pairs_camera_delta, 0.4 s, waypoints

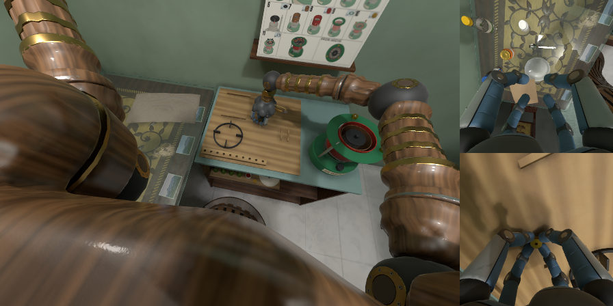R 187 -200 936, 0 42 91, -98 20 -9, 19, tips 0 -19 179, 19 1 178, 0 20 179, -20 -1 179. L -693 -7 382, -1 42 91, 69 -66 31, 50, tips 0 35 179, 35 0 178, 0 -34 179, -35 0 179. Base. Camera 1555, 0 -42 -91

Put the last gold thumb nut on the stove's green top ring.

R: position x=+17 y=+8 z=-24 rotation rx=+0.0 ry=-5.7 rz=-12.4 grip=-15 thumb thumb_x=+0 thumb_y=+14 thumb_z=-7 index index_x=-18 index_y=-1 index_z=-10 middle middle_x=+1 middle_y=-22 middle_z=-12 ring ring_x=+21 ring_y=+2 ring_z=-12 | L: position x=+0 y=+0 z=+0 grip=+1 thumb thumb_x=+0 thumb_y=+0 thumb_z=+0 index index_x=+0 index_y=+0 index_z=+0 middle middle_x=+0 middle_y=+0 middle_z=+0 ring ring_x=+1 ring_y=+0 ring_z=+0 | base forward=+0 left=+0 turn_left=+0.0
